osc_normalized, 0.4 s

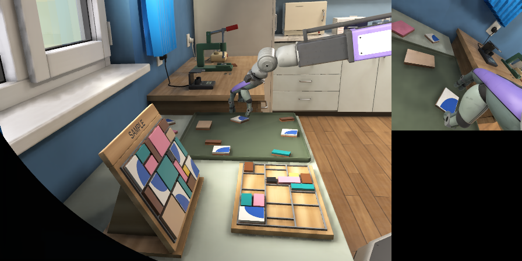R 728 -194 824, 0 0 -100, 73 -69 0, 60, tips 15 10 122, 24 85 123, 6 85 123, -8 31 78, -19 32 70. Base. Camera 777 1093 1205, 9 -94 -33, -100 -8 -4

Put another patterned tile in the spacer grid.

[0.004, 0.000, -0.094, 0.000, 0.000, 0.000, -0.30, 0.000, 0.000, 0.000, 0.000, 0.000, 0.000, 0.000, 0.000, 0.000, 0.000, 0.000, 0.000, 0.000, 0.000, 0.000, 0.000, 0.000, 0.000]
